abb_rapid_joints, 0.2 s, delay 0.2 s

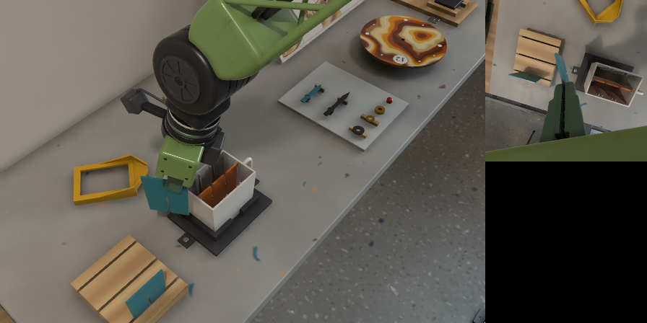R joints -13 16 125 11 25 -27, 658 163 175, 22 14 -97, 51 -86 -1, 2. Torso joints 565. Camera 299 427 743, 42 -49 -76, -75 -66 0
MoveAbsJ [-13.4,15.9,125.0,11.2,25.3,-26.6], vmax, fine, tool0;
g_MoveTo 2.0;
Set_torso [565.2];

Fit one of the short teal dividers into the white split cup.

MoveAbsJ [-11.5,15.1,126.4,1.7,23.7,-3.5], vmax, fine, tool0;
g_MoveTo 0.0;
